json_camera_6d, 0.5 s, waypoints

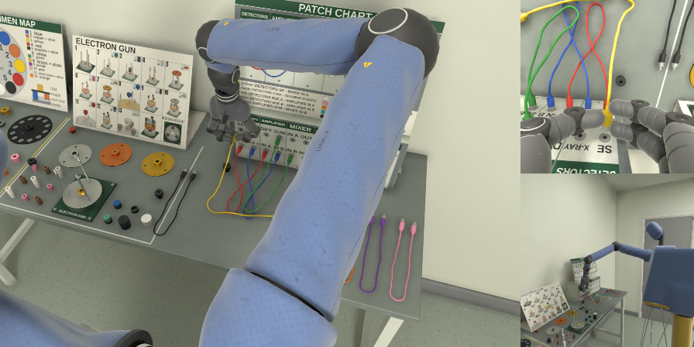R -73 -103 1222, 5 53 84, -96 -20 18, 5, tips 0 -15 159, 15 11 161, -15 14 161. Base. Camera 1843, 0 -66 -75
{"arm": {"position": [-0.073, -0.103, 1.222], "rotation": [-0.265, 0.822, -0.503, -0.963, -0.198, 0.184], "gripper": 0.005, "thumb": [0.000, -0.015, 0.159], "index": [0.015, 0.011, 0.161], "middle": [-0.015, 0.014, 0.161]}, "base": [0.000, 0.000, 0.000]}

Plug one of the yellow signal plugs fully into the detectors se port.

{"arm": {"position": [-0.071, -0.102, 1.235], "rotation": [-0.264, 0.829, -0.493, -0.963, -0.197, 0.184], "gripper": 0.000, "thumb": [0.000, -0.010, 0.156], "index": [0.015, 0.007, 0.159], "middle": [-0.015, 0.008, 0.158]}, "base": [0.000, 0.000, 0.000]}
